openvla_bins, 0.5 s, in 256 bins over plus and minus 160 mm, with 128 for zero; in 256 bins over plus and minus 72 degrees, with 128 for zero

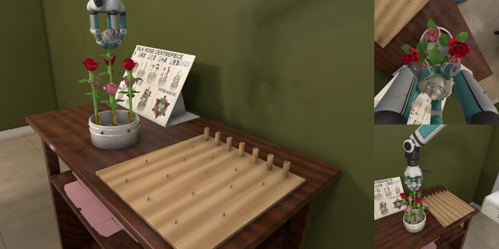R -238 -243 844, -3 93 37, -64 -30 71, 8, tips 0 -12 145, 11 -3 145, 7 10 145, -8 9 145, -11 -4 145. Base. Camera 418, 3 -93 -37

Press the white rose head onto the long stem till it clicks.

127 137 138 128 128 128 48 128 128 128 128 128 128 128 128 128 128 128 128 128 128 128 128 128 128
